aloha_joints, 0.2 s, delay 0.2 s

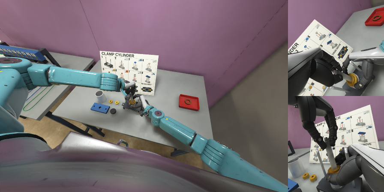R joints 32 4 -74 70 -43 -13 138, 424 183 77, 2 87 -50, 98 9 19, 32, tips 17 24 124, 21 66 125, 4 75 126. L joints 77 55 -101 124 32 -61 74, 427 185 154, -1 0 -100, -98 22 1, 6, tips 14 -35 124, 24 -55 125, 6 -58 125. Torso joints 437. Base. Head 14 54. Camera 102 18 634, 57 14 -81, 25 -97 0
[1.341, 0.953, -1.761, 2.160, 0.566, -1.063, 1.290, 0.07, 0.014, -0.035, 0.124, 0.024, -0.055, 0.125, 0.006, -0.058, 0.125, 0.561, 0.074, -1.292, 1.225, -0.749, -0.225, 2.410, 0.33, 0.017, 0.024, 0.124, 0.021, 0.066, 0.125, 0.004, 0.075, 0.126, 0.437, 0.000, 0.000, 0.000, 0.249, 0.948]

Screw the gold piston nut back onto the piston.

[1.239, 0.719, -1.634, 2.115, 0.563, -1.688, 1.924, 0.00, 0.016, -0.049, 0.119, 0.022, -0.049, 0.123, 0.006, -0.051, 0.122, 0.561, 0.074, -1.294, 1.226, -0.748, -0.229, 2.409, 0.18, 0.016, 0.029, 0.123, 0.021, 0.067, 0.125, 0.004, 0.068, 0.124, 0.437, 0.000, 0.000, 0.000, 0.249, 0.948]
